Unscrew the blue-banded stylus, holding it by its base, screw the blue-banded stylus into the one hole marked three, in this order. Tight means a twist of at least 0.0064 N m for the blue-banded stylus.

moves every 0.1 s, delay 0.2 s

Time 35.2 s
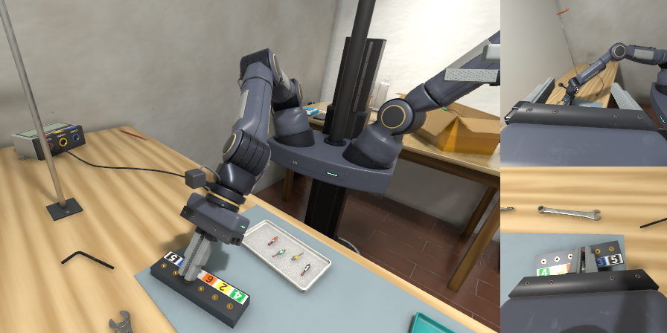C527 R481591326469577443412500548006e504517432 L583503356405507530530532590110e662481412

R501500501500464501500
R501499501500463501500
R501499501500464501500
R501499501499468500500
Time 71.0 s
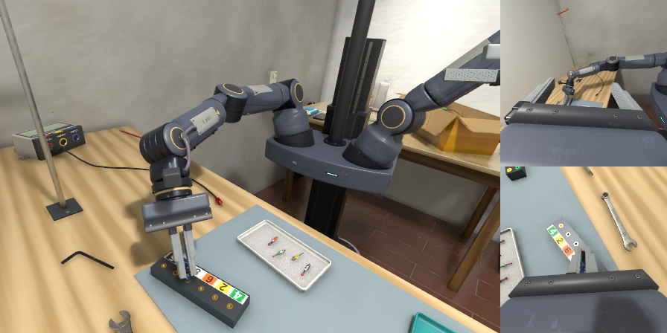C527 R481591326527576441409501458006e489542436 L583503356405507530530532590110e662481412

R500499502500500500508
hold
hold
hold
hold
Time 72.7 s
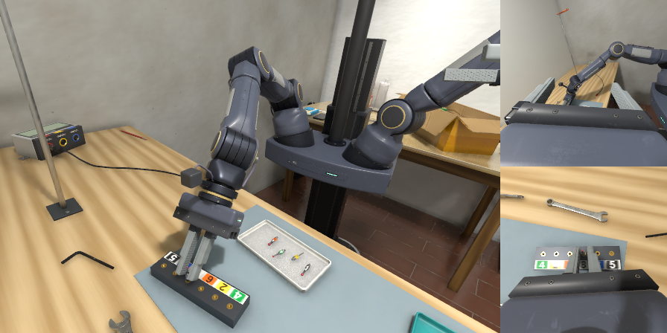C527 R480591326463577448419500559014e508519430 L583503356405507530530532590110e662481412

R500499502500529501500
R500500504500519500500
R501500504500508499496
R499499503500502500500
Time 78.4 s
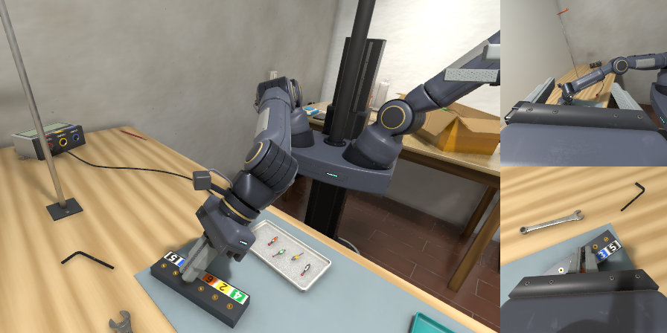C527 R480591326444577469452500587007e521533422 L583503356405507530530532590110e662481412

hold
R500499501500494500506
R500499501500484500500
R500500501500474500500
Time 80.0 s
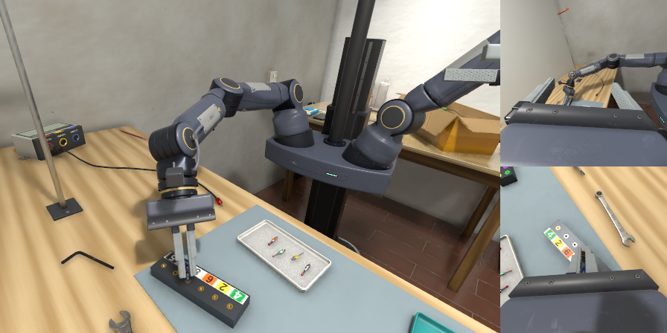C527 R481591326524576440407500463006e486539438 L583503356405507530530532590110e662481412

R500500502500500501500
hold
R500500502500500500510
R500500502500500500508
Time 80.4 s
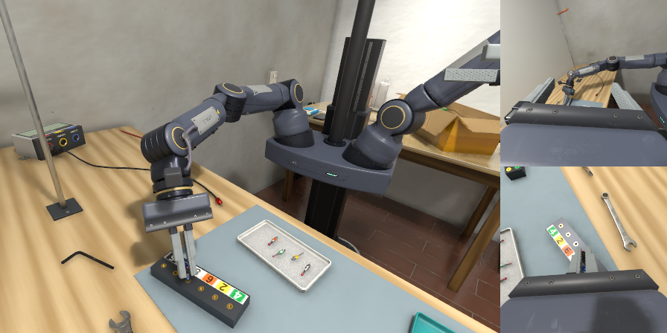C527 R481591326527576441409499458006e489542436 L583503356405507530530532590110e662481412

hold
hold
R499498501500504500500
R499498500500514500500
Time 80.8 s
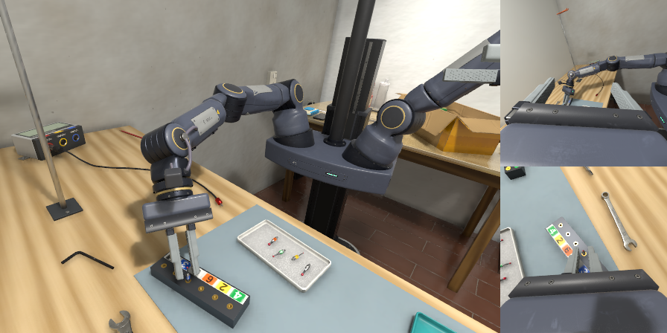C527 R481591326527576441409499458016e488542436 L583503356405507530530532590110e662481412

R499498501500523500500
R500499502500529500500e497466508
R500499502500532500500
R499499502500534499500
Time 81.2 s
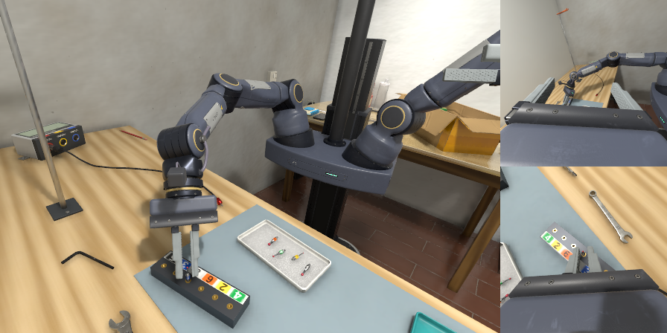C527 R481591326511577437402499482014e485536440 L583503356405507530530532590110e662481412

R498500502500536499500
R498499501500537500500
R499498501500539500500
R498498502500542500500
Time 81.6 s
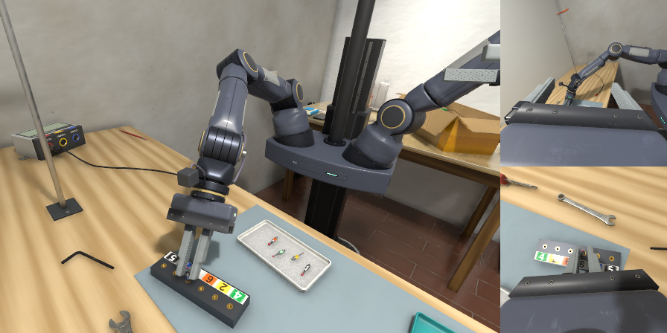C527 R481591326479577440406500533014e494520437 L583503356405507530530532590110e662481412

R499498502499538500500
R500499502500532500500
R500499503500524500500
R502500503500513500500
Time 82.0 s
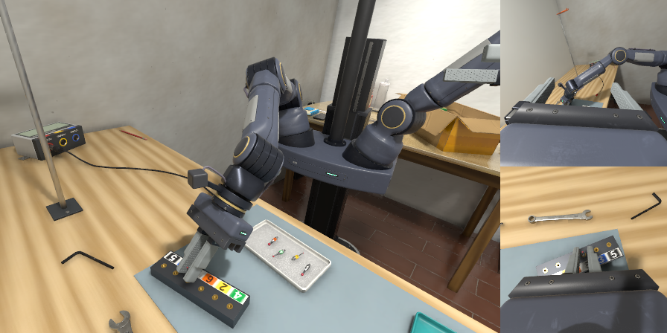C527 R480591326448577463442500582014e517527424 L583503356405507530530532590110e662481412

R501499502500503501496
hold
R499499502500500500500
R499499502500500500497
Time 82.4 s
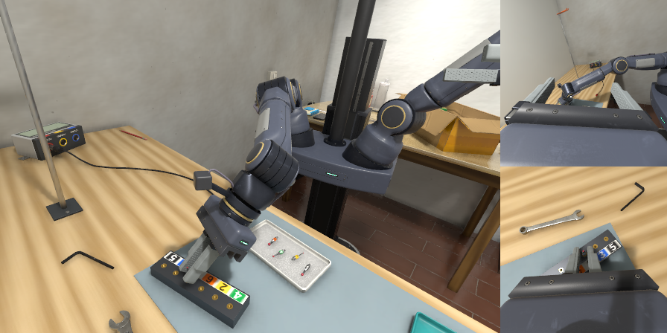C527 R480591326443576469452500588014e521533422 L583503356405507530530532590110e662481412

R500500502
R500500502500500500497
hold
hold
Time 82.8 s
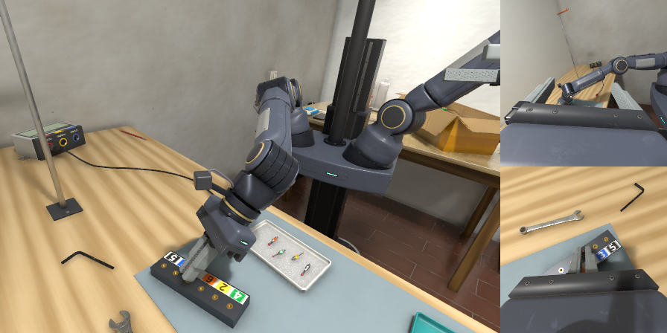C527 R480591326443576469452500588006e521533422 L583503356405507530530532590110e662481412

R500499501500496500506
R500499501500486500500e487473509
R500500501500475499500
R500500501500468499500
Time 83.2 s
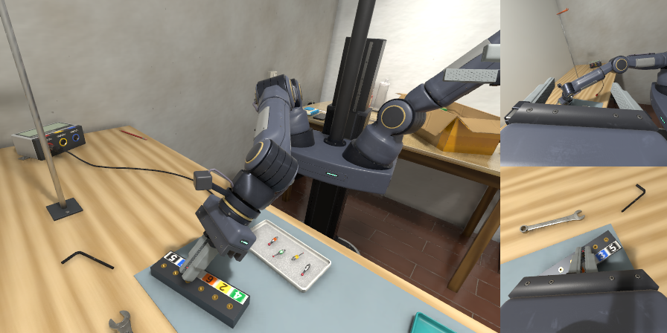C527 R480591326446576464444500583006e518528424 L583503356405507530530532590110e662481412

R500500501500466500500
R501500502500465500500
R501500502501464500500
R501500501501464500500
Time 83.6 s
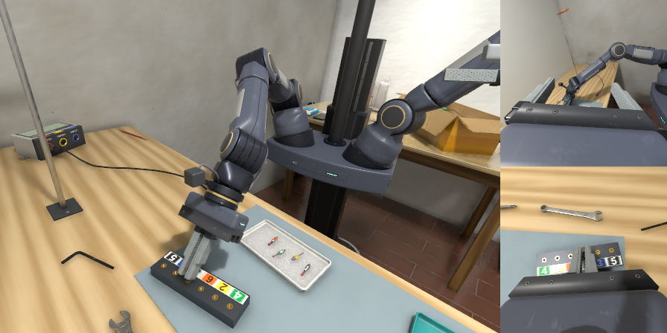C527 R481591326471576442411500545006e502518433 L583503356405507530530532590110e662481412

R501500501500465500500
R501499501500465501500
R501499501500466501500
R500499501499469500500
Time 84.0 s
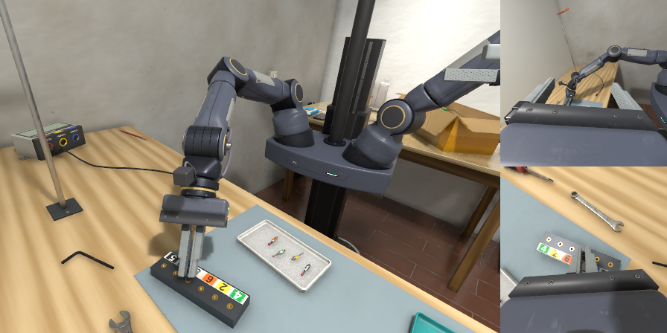C527 R481591326500577436400500500006e488526440 L583503356405507530530532590110e662481412

R500499501499475499500
R500499501499486500500
hold
hold
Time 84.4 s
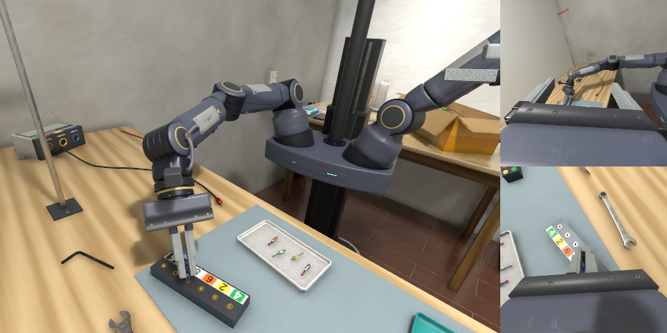C527 R481591326527576442409500458006e489542436 L583503356405507530530532590110e662481412

R500500502
hold
hold
R500500502500500500510
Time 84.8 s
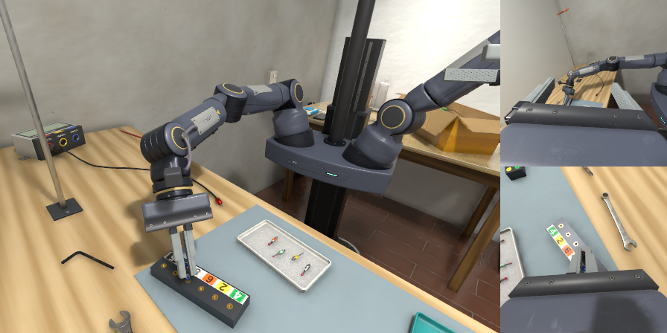C527 R481591326527576441409500458006e489542436 L583503356405507530530532590110e662481412

R500500502500500500508
hold
hold
R500499501
hold
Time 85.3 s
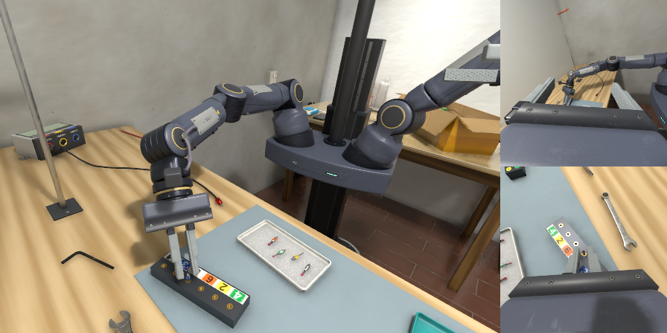C527 R481591326527576441409500458014e489542436 L583503356405507530530532590110e662481412

R500498501500502500500
R499498501500512500500
R499499502500522500500
R499499502500528500500e494467510
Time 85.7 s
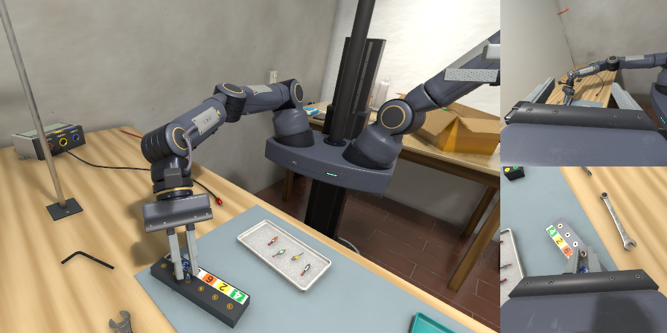C527 R481591326522576440406500465014e486540438 L583503356405507530530532590110e662481412

R500499501500532500500
R500499502500535500500
R499500502500535499500
R498499501500536499500
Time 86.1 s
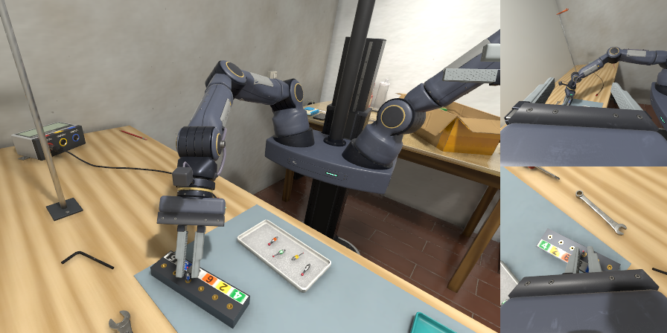C527 R481591326497577436400499504014e486528440 L583503356405507530530532590110e662481412

R498498501500539500500
R498498502500542500500
R499498502500539500500
R500498502500532501500
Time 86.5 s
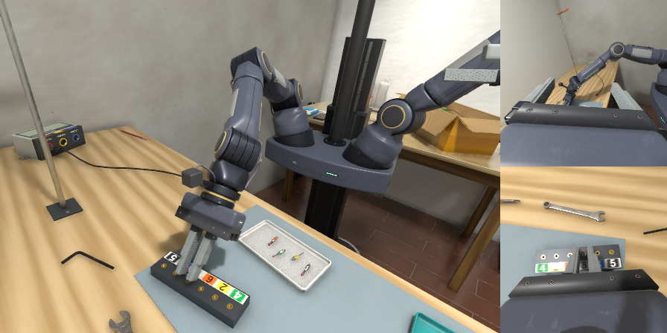C527 R480591326460577450423500564014e509519429 L583503356405507530530532590110e662481412

R501499503500526501500
R501500503500515500500
R500500502500505500496
hold
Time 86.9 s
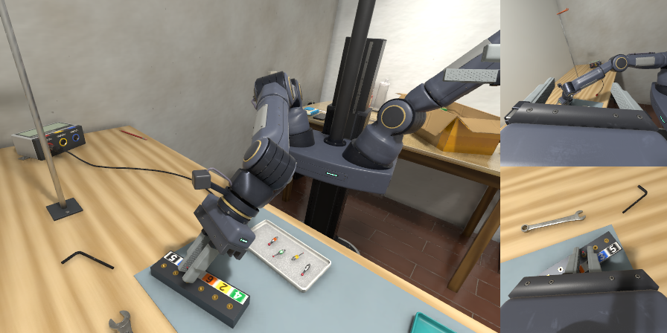C527 R480591326444576468450500587014e519530423 L583503356405507530530532590110e662481412

hold
R500500502500500500497
hold
R500500502500500500497
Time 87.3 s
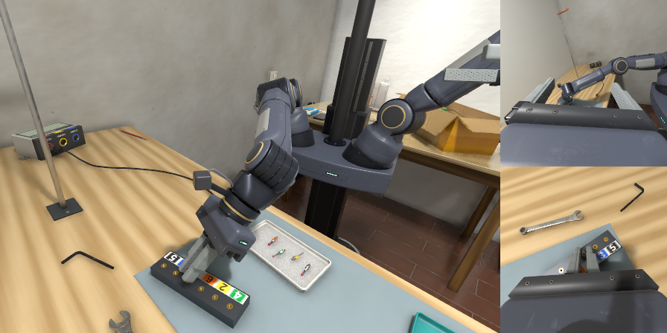C527 R480591326443576469452500588007e521534422 L583503356405507530530532590110e662481412

R500500502500497500500
R500500501500488500500
R500500501500478499506e478464515
R500500501500470499500
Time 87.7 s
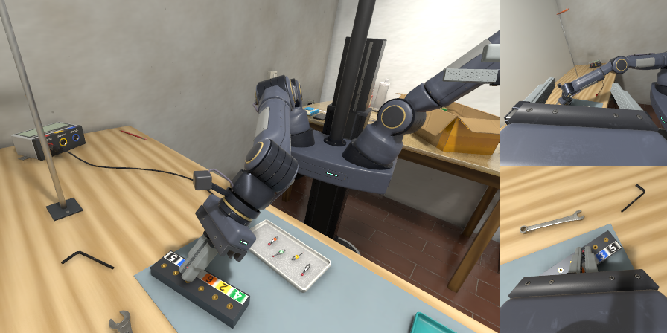C527 R480591326444576467448500586006e520532422 L583503356405507530530532590110e662481412

R501500502500465500500
R501500502501464500500
R501501502501464500500
R501500501500465500500
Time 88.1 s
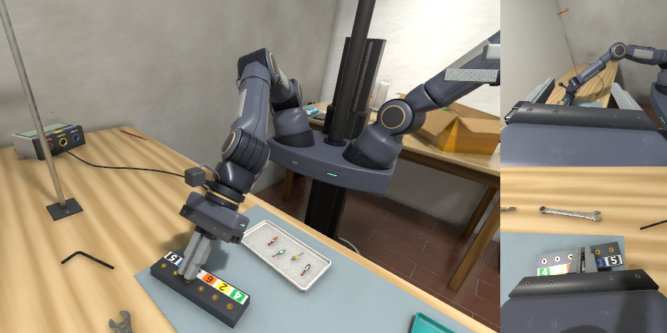C527 R480591326466576445415500553006e508518430 L583503356405507530530532590110e662481412

R501500501500465500500
R501499501500466501500
R501499501500465500500
R500499501500469500500
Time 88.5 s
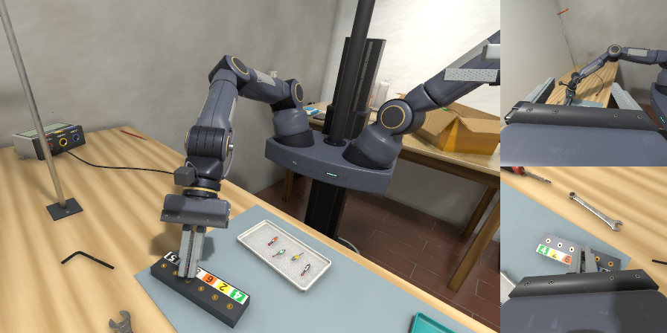C527 R481591326499577436400500502006e489525439 L583503356405507530530532590110e662481412

R500499501499474500500
R500499502499483500500
hold
hold
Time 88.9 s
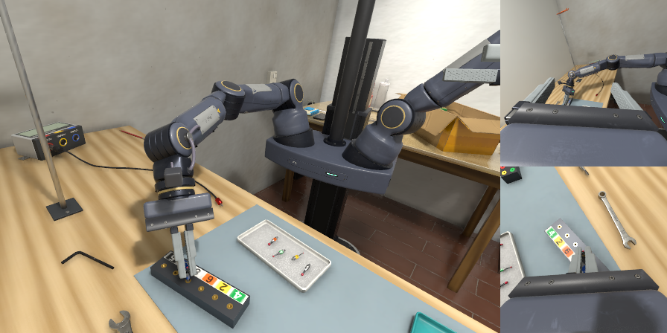C527 R481591326526576441408500460006e487540437 L583503356405507530530532590110e662481412

hold
R500500502500500500510
R500500502500500500509
hold
hold
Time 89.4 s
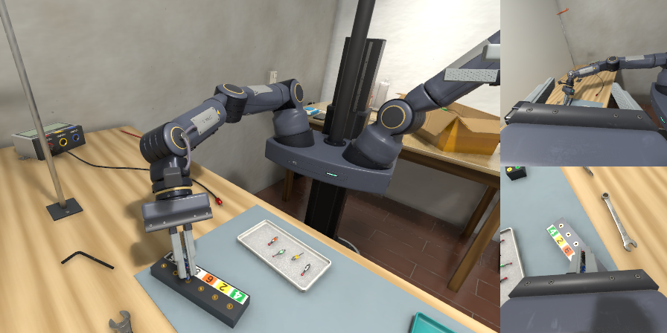C527 R481591326527576441409500458006e489542435 L583503356405507530530532590110e662481412

hold
hold
R500498501500505500500
R499498501500515501500
R499499501500524500500
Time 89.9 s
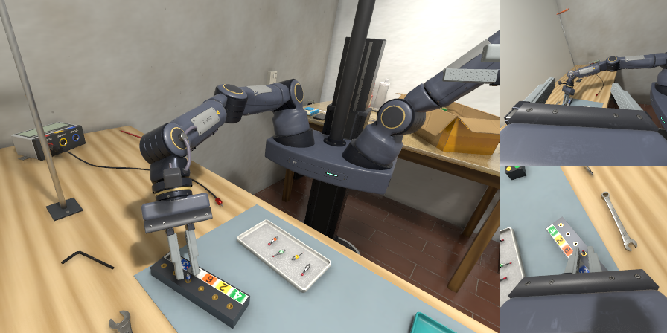C527 R481591326527576441409500459015e488541436 L583503356405507530530532590110e662481412

R499499502500530500500e498465508
R500499502500533500500
R500499502500535500500
R499500502500536499500
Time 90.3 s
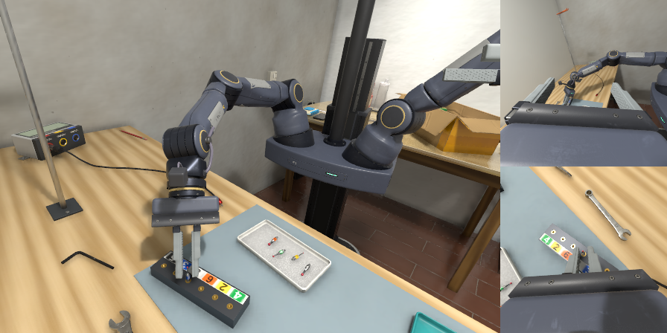C527 R481591326507577436401500489015e485532440 L583503356405507530530532590110e662481412

R498499501499537499500
R498498501500540500500
R498498502500542500500
R499498502500538500500
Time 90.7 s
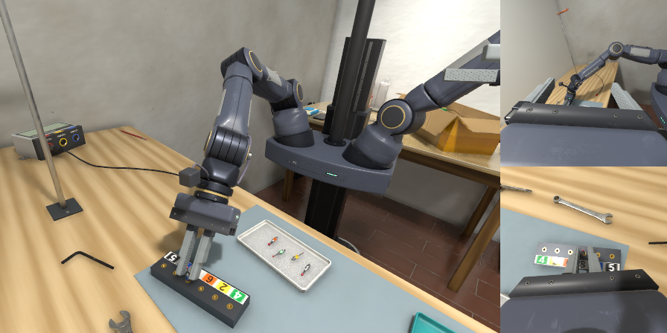C527 R480591326470577443412500548015e505518431 L583503356405507530530532590110e662481412

R500499502500532501500
R500500503500522500500
R501500503500511500500
R500499503500503500496
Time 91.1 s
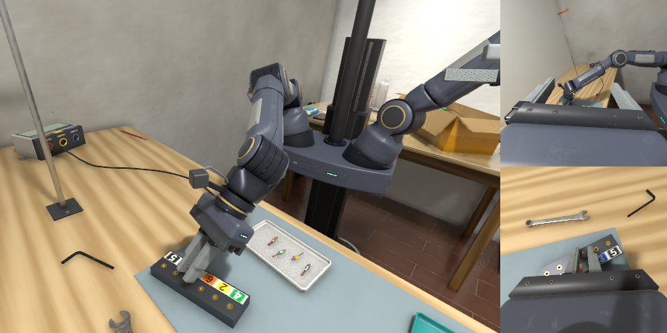C527 R480591326445576466447500585015e520532423 L583503356405507530530532590110e662481412

hold
hold
R500500502500500500497
hold
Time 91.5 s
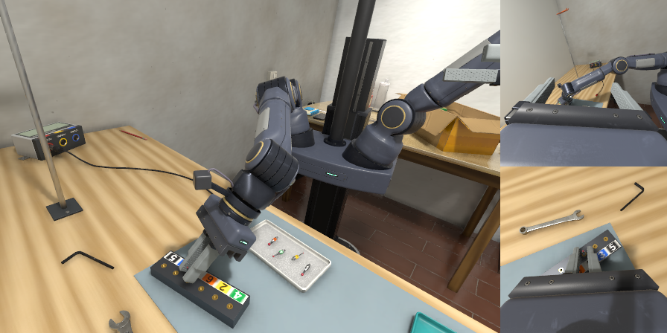C527 R480591327444577469452500588011e521533422 L583503356405507530530532590110e662481412

R500500502500500500497
hold
hold
R499499501500495500506
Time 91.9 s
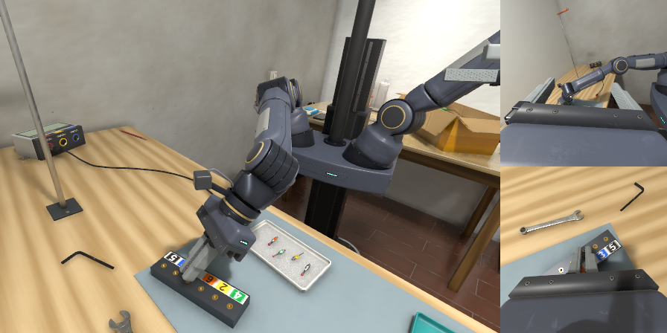C527 R480591327444576469452500588006e521533422 L583503356405507530530532590110e662481412

R499500501500484500500
R499500501500475500500e476463515
R500500501500468500500
R500500501500465500500
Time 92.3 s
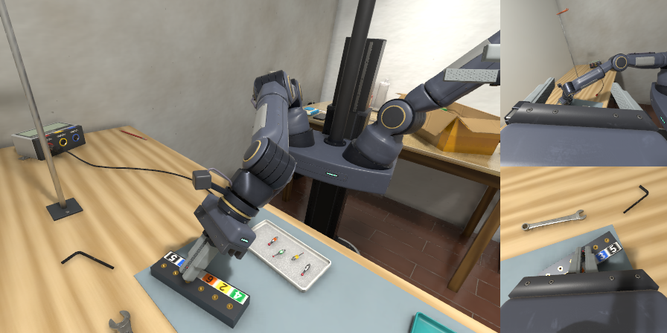C527 R480591326449576460439500579006e515523426 L583503356405507530530532590110e662481412

R501500501501464500500
R501500502501464500500
R501500502500464500500
R501500501500466500500
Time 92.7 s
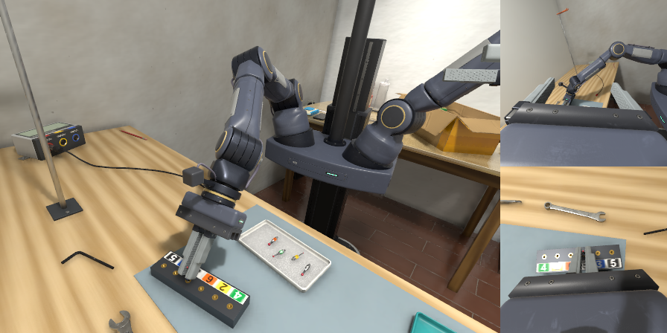C527 R481591326472577442410500544006e502518433 L583503356405507530530532590110e662481412

R501499501500465501500
R501499501499466500500
R500499501499469500500
R500499501499476500500
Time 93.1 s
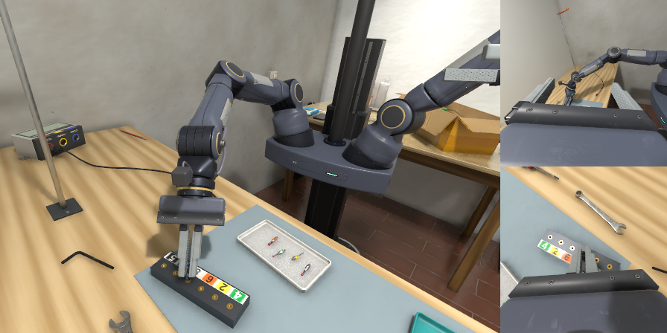C527 R481591326505577436400500492006e485530440 L583503356405507530530532590110e662481412

R500499502499488500500
hold
hold
R500500502500500500510
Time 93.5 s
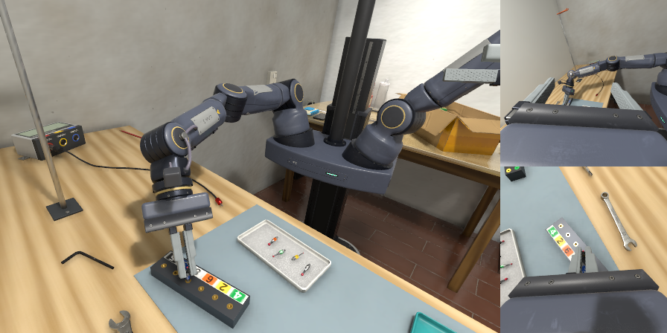C527 R481591326527576441409500458006e489542436 L583503356405507530530532590110e662481412

R500500502500500500508
hold
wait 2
R500499501
R500498501500503500500
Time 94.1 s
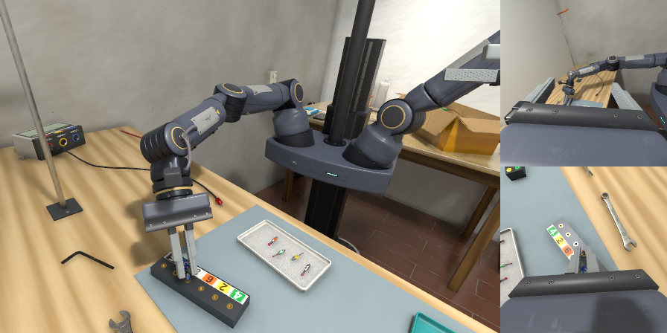C527 R481591326527576441409500458015e489542436 L583503356405507530530532590110e662481412

R500498501500513501500
R499498501500522501500
R499499502500528500500e496467509
R499500502500533499500
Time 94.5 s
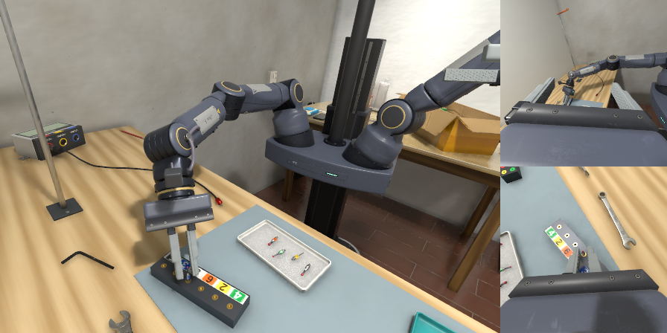C527 R481591326522577439406500466014e486539438 L583503356405507530530532590110e662481412

R499499502500535499500
R499499501500536500500
R499499501500537500500
R498498502500539500500
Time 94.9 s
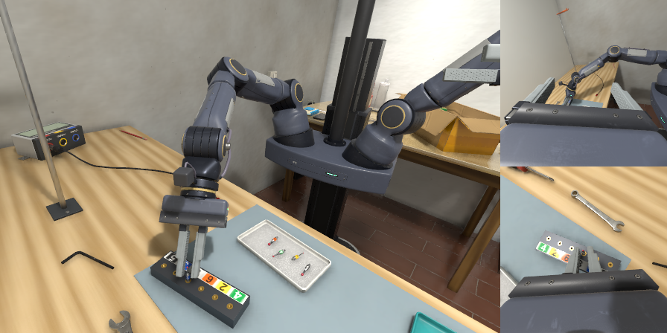C527 R481591326488577437402500518014e494521437 L583503356405507530530532590110e662481412

R497498502500542500500
R499498502499539500500
R501499502499532500500
R500499502500524500500
